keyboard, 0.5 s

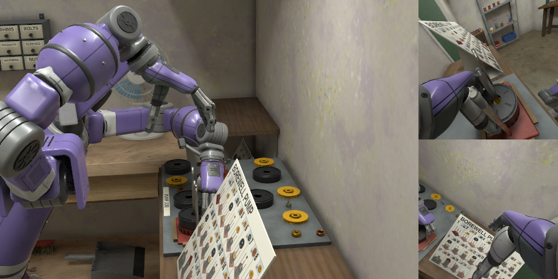R -67 314 988, 0 100 0, 99 0 10, 96, tips 15 -12 123, 21 106 124, 4 106 125, -13 107 122. L -32 647 1256, -17 98 -4, -19 0 98, 80, tips 15 -1 124, 24 -98 125, 6 -92 126, -10 -43 56. Base. Camera 707, -1 33 94, 100 3 0

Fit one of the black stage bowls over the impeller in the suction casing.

L> f3 thumb -1 19 0 index 0 -16 -2 middle 0 -6 0
